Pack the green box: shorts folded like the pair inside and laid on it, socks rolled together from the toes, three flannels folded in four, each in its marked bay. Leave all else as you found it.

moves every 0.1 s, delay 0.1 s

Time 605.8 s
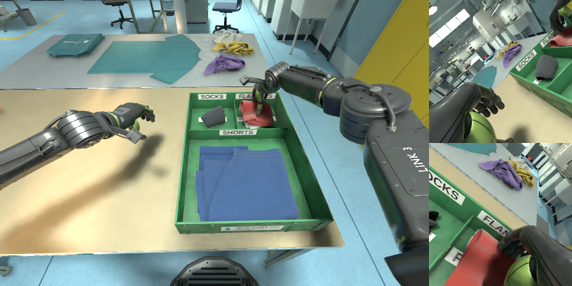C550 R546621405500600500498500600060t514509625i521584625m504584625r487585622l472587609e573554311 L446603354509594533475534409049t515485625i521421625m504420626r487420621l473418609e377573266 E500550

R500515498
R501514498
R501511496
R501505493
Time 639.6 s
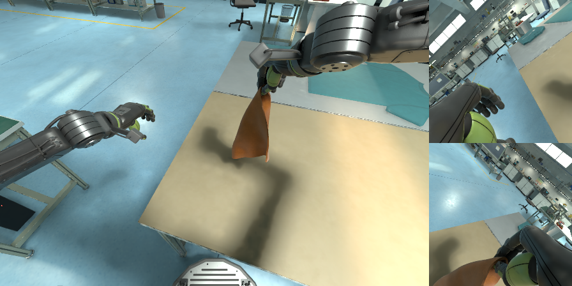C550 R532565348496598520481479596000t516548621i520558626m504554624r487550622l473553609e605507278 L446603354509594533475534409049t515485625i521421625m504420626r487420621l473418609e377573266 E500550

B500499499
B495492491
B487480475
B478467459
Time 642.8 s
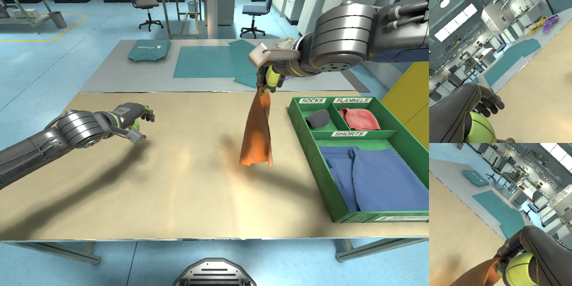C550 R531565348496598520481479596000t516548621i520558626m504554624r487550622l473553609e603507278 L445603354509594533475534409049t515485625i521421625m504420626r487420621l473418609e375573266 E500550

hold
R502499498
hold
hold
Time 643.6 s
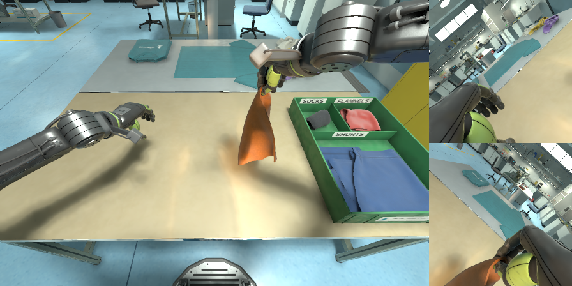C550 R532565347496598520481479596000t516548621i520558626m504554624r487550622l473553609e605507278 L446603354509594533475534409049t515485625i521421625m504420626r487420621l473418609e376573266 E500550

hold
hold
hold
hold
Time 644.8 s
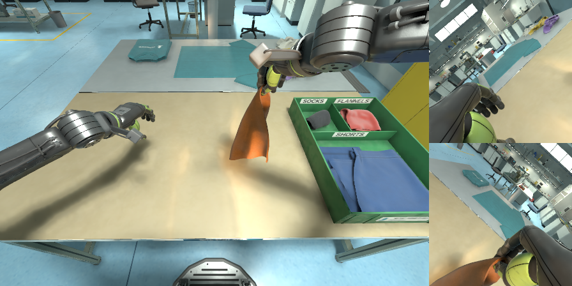C550 R532565347496598520481479596000t516548621i520558626m504554624r487550622l473553609e605507278 L446603354509594533475534409049t515485625i521421625m504420626r487420621l473418609e377573266 E500550

hold
hold
hold
hold
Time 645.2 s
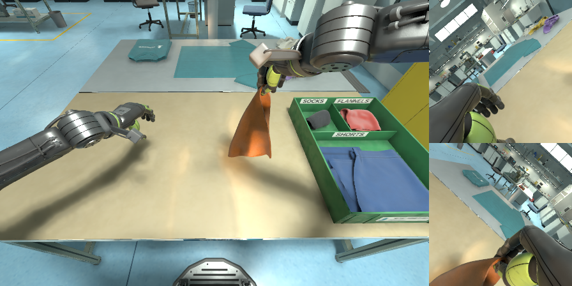C550 R532565347496598520481479596000t516548621i520558626m504554624r487550622l473553609e605507278 L446603354509594533475534409049t515485625i521421625m504420626r487420621l473418609e377573266 E500550

hold
hold
hold
hold
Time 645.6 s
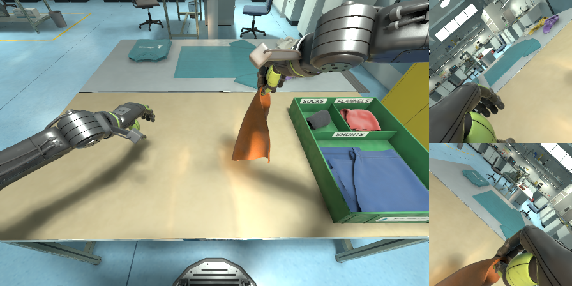C550 R532565347496598520481479596000t516548621i520558626m504554624r487550622l473553609e605507278 L446603354509594533475534409049t515485625i521421625m504420626r487420621l473418609e377573266 E500550

hold
hold
hold
hold
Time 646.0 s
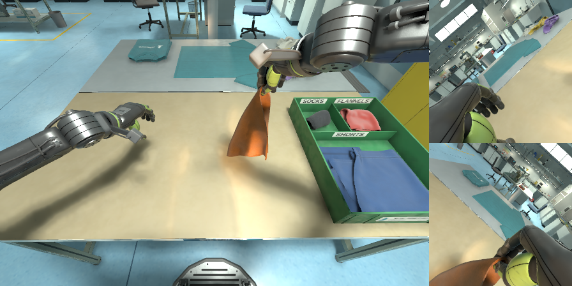C550 R532565347496598520481479596000t516548621i520558626m504554624r487550622l473553609e605507278 L446603354509594533475534409049t515485625i521421625m504420626r487420621l473418609e377573266 E500550

hold
hold
hold
hold
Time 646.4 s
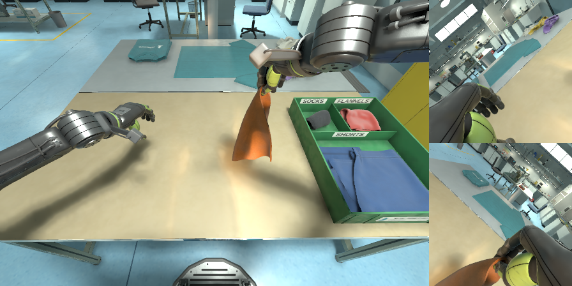C550 R532565347496598520481479596000t516548621i520558626m504554624r487550622l473553609e605507278 L446603354509594533475534409049t515485625i521421625m504420626r487420621l473418609e377573266 E500550

hold
hold
hold
hold
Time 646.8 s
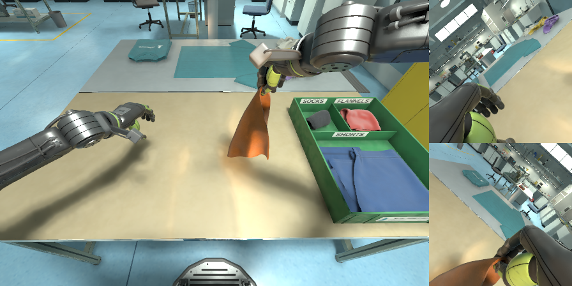C550 R532565347496598520481479596000t516548621i520558626m504554624r487550622l473553609e605507278 L446603354509594533475534409049t515485625i521421625m504420626r487420621l473418609e377573266 E500550

hold
hold
hold
hold
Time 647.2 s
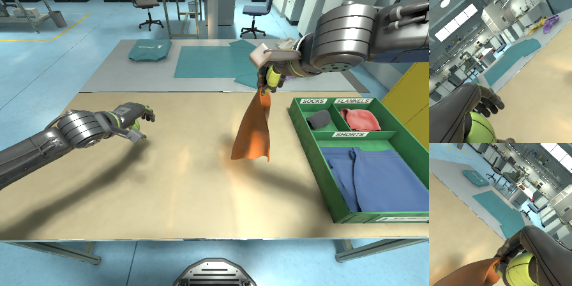C550 R532565347496598520481479596000t516548621i520558626m504554624r487550622l473553609e605507278 L446603354509594533475534409049t515485625i521421625m504420626r487420621l473418609e377573266 E500550

hold
hold
hold
hold
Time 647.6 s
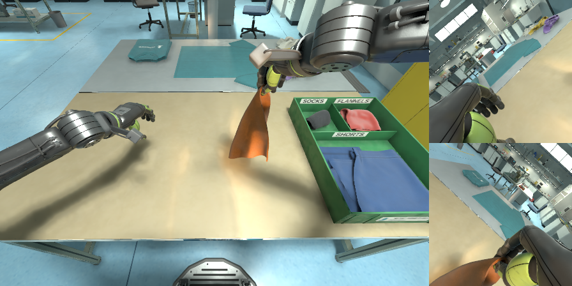C550 R532565347496598520481479596000t516548621i520558626m504554624r487550622l473553609e605507278 L446603354509594533475534409049t515485625i521421625m504420626r487420621l473418609e377573266 E500550

hold
hold
hold
hold
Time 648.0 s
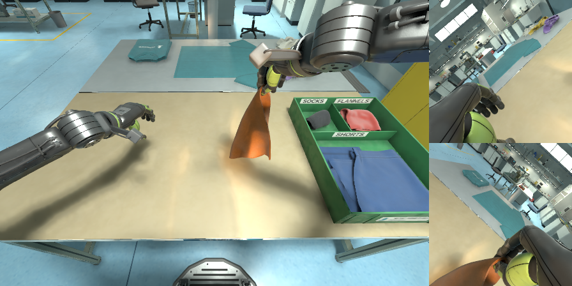C550 R532565347496598520481479596000t516548621i520558626m504554624r487550622l473553609e605507278 L446603354509594533475534409049t515485625i521421625m504420626r487420621l473418609e377573266 E500550

hold
hold
hold
hold
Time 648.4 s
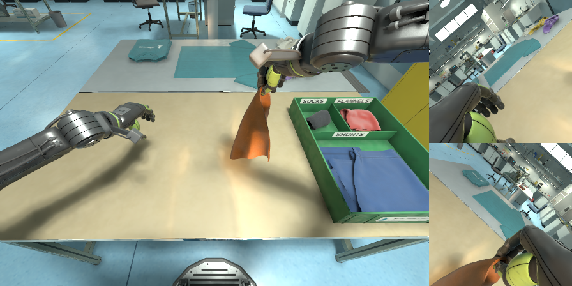C550 R532565347496598520481479596000t516548621i520558626m504554624r487550622l473553609e605507278 L446603354509594533475534409049t515485625i521421625m504420626r487420621l473418609e377573266 E500550

hold
hold
hold
hold
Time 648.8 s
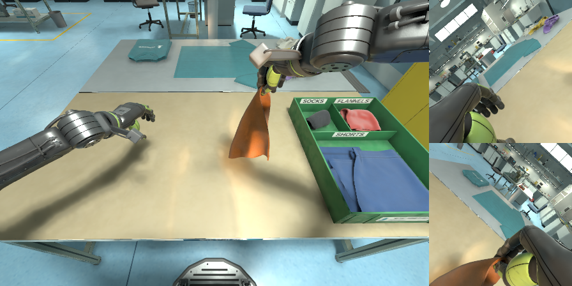C550 R532565347496598520481479596000t516548621i520558626m504554624r487550622l473553609e605507278 L446603354509594533475534409049t515485625i521421625m504420626r487420621l473418609e377573266 E500550

hold
hold
hold
hold
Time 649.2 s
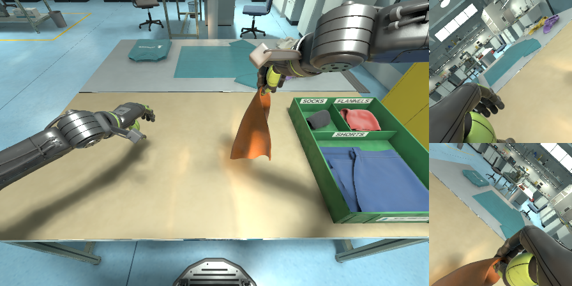C550 R532565347496598520481479596000t516548621i520558626m504554624r487550622l473553609e605507278 L446603354509594533475534409049t515485625i521421625m504420626r487420621l473418609e377573266 E500550

hold
hold
hold
hold
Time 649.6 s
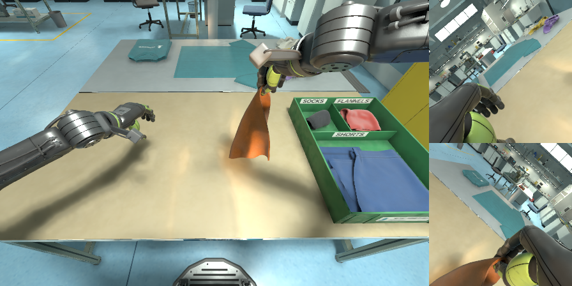C550 R532565347496598520481479596000t516548621i520558626m504554624r487550622l473553609e605507278 L446603354509594533475534409049t515485625i521421625m504420626r487420621l473418609e377573266 E500550

hold
hold
hold
hold
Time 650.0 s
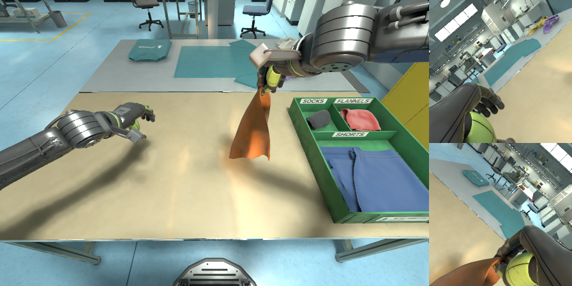C550 R532565347496598520481479596000t516548621i520558626m504554624r487550622l473553609e605507278 L446603354509594533475534409049t515485625i521421625m504420626r487420621l473418609e377573266 E500550

hold
hold
hold
hold
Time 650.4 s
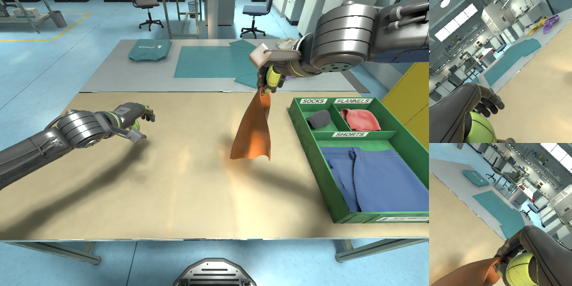C550 R532565347496598520481479596000t516548621i520558626m504554624r487550622l473553609e605507278 L446603354509594533475534409049t515485625i521421625m504420626r487420621l473418609e377573266 E500550

hold
hold
hold
hold
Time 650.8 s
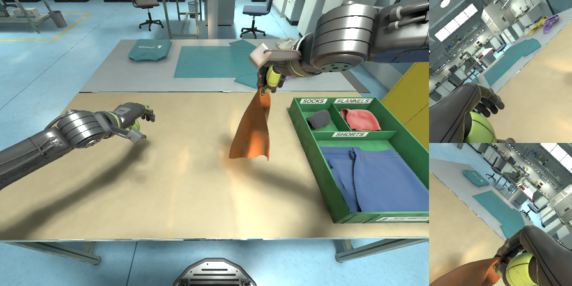C550 R532565347496598520481479596000t516548621i520558626m504554624r487550622l473553609e605507278 L446603354509594533475534409049t515485625i521421625m504420626r487420621l473418609e377573266 E500550

hold
hold
hold
hold
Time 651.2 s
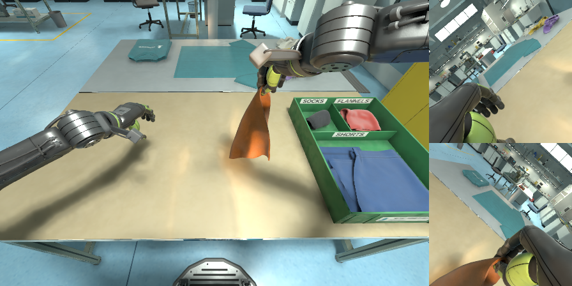C550 R532565347496598520481479596000t516548621i520558626m504554624r487550622l473553609e605507278 L446603354509594533475534409049t515485625i521421625m504420626r487420621l473418609e377573266 E500550

hold
hold
hold
hold
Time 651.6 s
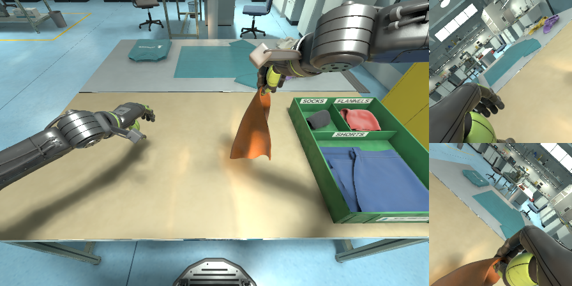C550 R532565347496598520481479596000t516548621i520558626m504554624r487550622l473553609e605507278 L446603354509594533475534409049t515485625i521421625m504420626r487420621l473418609e377573266 E500550

R500498499500501500500 L502498498500500498500
R499496500500502500500 L504497497500499496500
R499495500500503500500 L505496496499499495500
R498495500500504500500 L505496496499499494500r500501500l500501500
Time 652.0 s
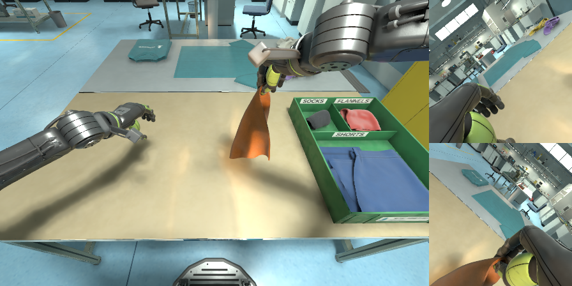C550 R531565348496598520482479596000t516548621i520558626m504554624r487550622l473553609e604507278 L447603354511594533477535409049t515485625i521421625m504420626r487420621l473418609e376573266 E500550

R498494501500504500500 L506496495499499493500
R498493502500504500500 L507496494499498492500
R497493502500505500500 L508495494499498491500
R497492501500506500500 L509495494499498490500i500501500m500501500
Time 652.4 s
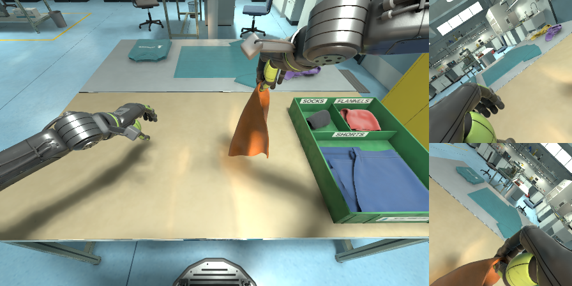C550 R530563349497598520487480597000t516548621i520558626m504554624r487550622l473553609e602505279 L449602352520593532482535408050t515485625i521421625m504420626r487420621l473419609e376574265 E500550

R497492501500506500500 L510495494498498489500
R496491502500506500500 L510495493498498489500
R496491503500506500500 L510494493498498488500
R496491502500506500500 L511494493498498487500
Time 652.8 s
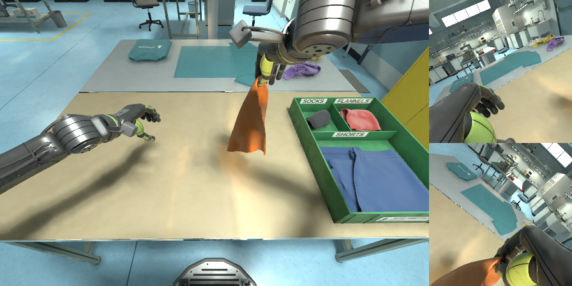C550 R529560350499598520496480598000t516548621i520558626m504554624r487550622l473553609e598502280 L454600349534589530491535407049t515485625i521421625m504421626r487421621l473419609e376575263 E500550

R496491502500507500500 L511494492498498487500
R496490503500508500500 L512494492498498487500
R496490503500507500500 L512494492499497487500
R496490503500507500500 L513495491498497486500t500499500r500501500l500501500
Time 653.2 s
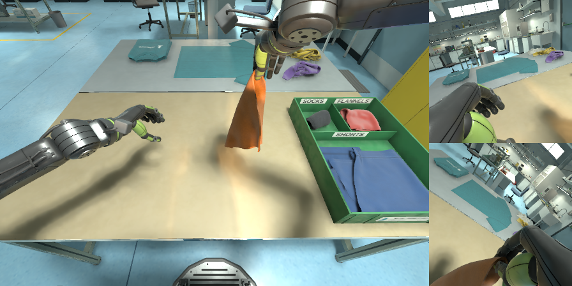C550 R527556351501598520506480598000t516548621i520558626m504554624r487550622l473553609e592499282 L459597347550582528500533405049t515485625i521422625m504421626r487421621l473419609e375576261 E500550

R496489503500508500500e484491502 L513494491498498486500
R496489503500508500500e483491501 L513494491498498486500
R496489503500507500500 L513494491498497486500
R496490503500507500500 L513495492498497486500i500501500m500501500
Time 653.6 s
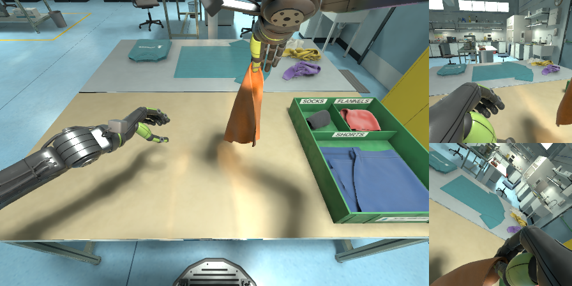C550 R525552353503598519517481597000t516548621i520558626m504554624r487550622l473553609e586496282 L464595343565571528510529405048t515485625i521422625m504421626r487421622l472420609e376580259 E500550

R496490503500508500500 L513495492498498486500
R496490503500508500500 L513495492498498486500
R496490503500507500500 L513494491498497486500e506514495
R496490502500507500500 L513495491498497486500r500501500
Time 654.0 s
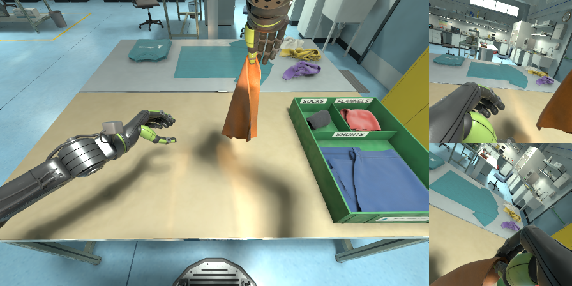C550 R523549355505598518526481595000t516548621i520558626m504554624r487550622l473553609e579494284 L469593341576559528518523404047t515485625i521422625m504422625r487421622l472420609e378586256 E500550

R497490502500507500500 L513495492498498487500
R497491503500507500500 L513495492498498488500
R497491503500507500500 L512496492499498488500
R497492502500506500500 L511496492499498489500t500498500m500501500l500501500
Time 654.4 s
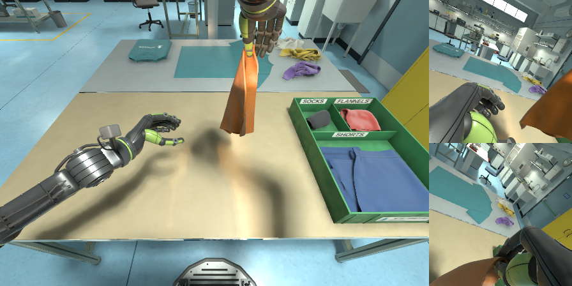C550 R521544357507598517537481591000t516548621i520558626m504554624r487550622l473553609e574492285 L475590337586542530526515405047t515484625i521422625m504422625r487422622l472420609e382593254 E500550

R497492502500505500500 L511496493498498489500t500499500
R497492501500505500500 L511496493498498490500
R497493501500505500500e491504507 L511497494499498491500
R498493501500505500500e493506508 L510497494499498491500
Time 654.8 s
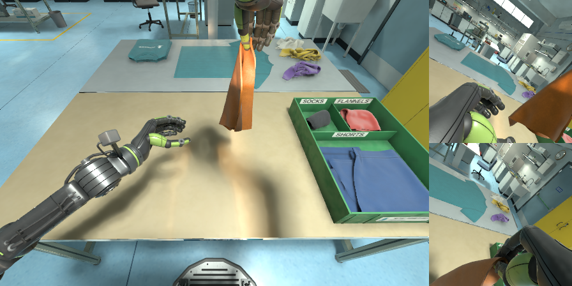C550 R519542358508598516544482588000t516548621i520558626m504555624r487550622l473553609e568492285 L479588335590529531530508405046t515483625i521422625m504423625r487422622l472420609e387602251 E500550

R499494502500504500500 L508497495499499492500
R499495501500504500500 L507497495499499494500i500501500
R499495500500503500500 L507497495499499495500
R499496500500502500500 L505498496499499495500
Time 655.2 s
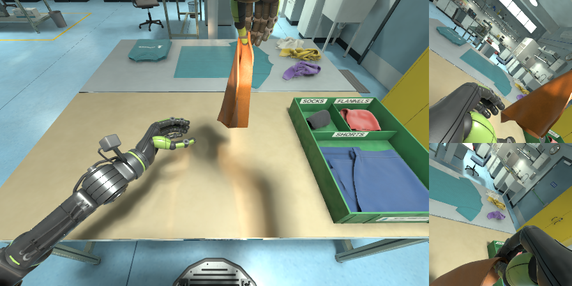C550 R518539359509598515550482585000t516548621i520558626m504555624r487550622l473553609e565493288 L483587333593518533533502406046t515483625i521423625m504423625r487422622l472420609e393608248 E500550

L503498498
R501499499500501500500
hold
hold
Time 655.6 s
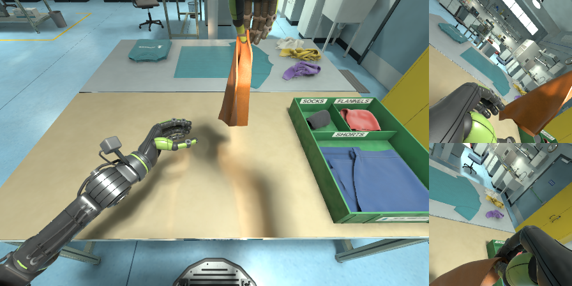C550 R517538359510598515552482583000t516548621i520558626m504555625r487550622l473553609e564493288 L484586332593514534534500406045t515483625i521423625m504423625r487422622l472420609e395610247 E500550

hold
R502498498
L502498498
R502498498
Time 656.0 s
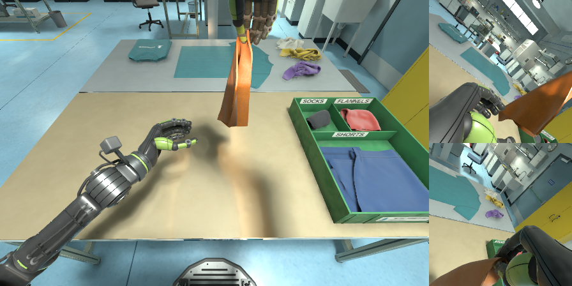C550 R517538359510598515552482583000t516548621i520558626m504555625r487550622l473553609e564493288 L484586332593514534534500406045t515483625i521423625m504423625r487422622l472420609e395610247 E500550

hold
L501499498
hold
hold
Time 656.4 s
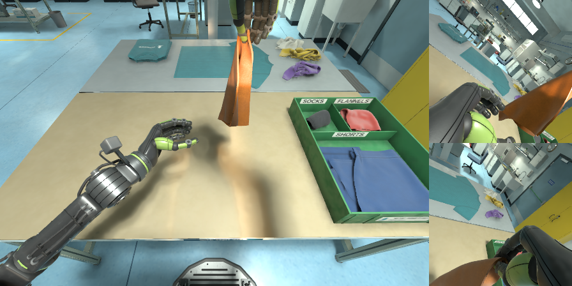C550 R517538359510598515552482583000t516548621i520558626m504555625r487550622l473553609e564493288 L484586332593514534534500406045t515483625i521423625m504423625r487422622l472420609e395611247 E500550

hold
hold
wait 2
L511495500499496502500t500497500i500501500m500501500r500502500l500502500
L522491501498492505500t500492499i500504500m500502500r500503500l500503500e534520521
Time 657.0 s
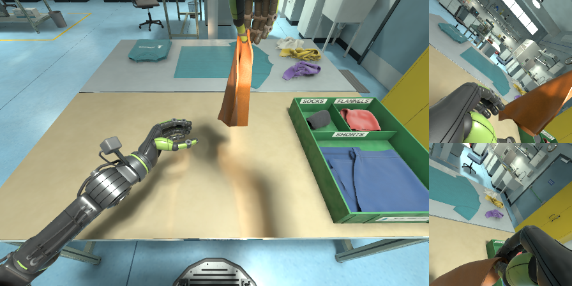C550 R517538359510598515552482583000t516548621i520558626m504555625r487550622l473553609e564493288 L484586332593514534534500406045t515483625i521423625m504423625r487422622l472420609e395611247 E500550

L527489502498490506500t500495499i500503500e544522528
L527489502498490505500t501487497i500507499m500505499r500503500l500503500e548519528
L526489501497490505500t500498500i500502500m500501500l500502500e551516527
L526488501497490505500t500493499i500504499m500503499r500503500l500502500e552510527
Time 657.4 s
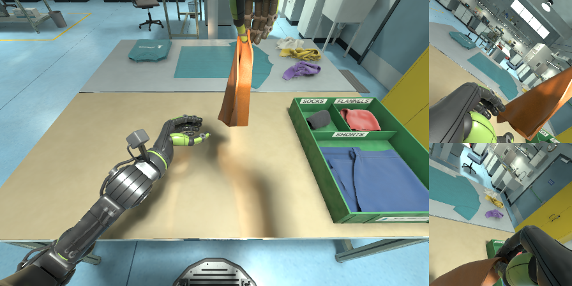C550 R518538359510598515552482583000t516548621i520558626m504555625r487550622l473553609e564493288 L494583333587521545546499411034t516475623i521428625m504426625r487425622l472424609e412619256 E500550

L526489501497490506500t499502501i500501500m500501500e551505527
L524491501497491505500t499504501i500499500m500500501l500502500e544498529
L519494503498494503500i500499501m500501501l500501500e526494524
L514499506499497502500t500503500i500498500m500499500r500501500l500501500e511493518
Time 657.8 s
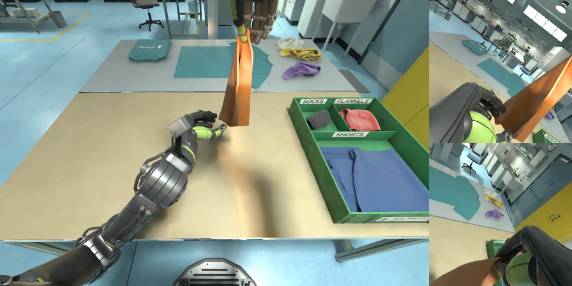C550 R517538359510598515552482583000t516548621i520558626m504555625r487550622l473553609e564493288 L504579334577530556559500419030t515474624i521430625m504428625r487428622l472426609e433622268 E500550

L510501507500498501500t500501500i500501500m500502499e504493513
L509502507500499501500t500499500l500501500e503494512
L509501507499499501500t501494500i500503500m500502500e506495509
L510501507499499501500t500501500i500499500m500499500r500501500e509497507
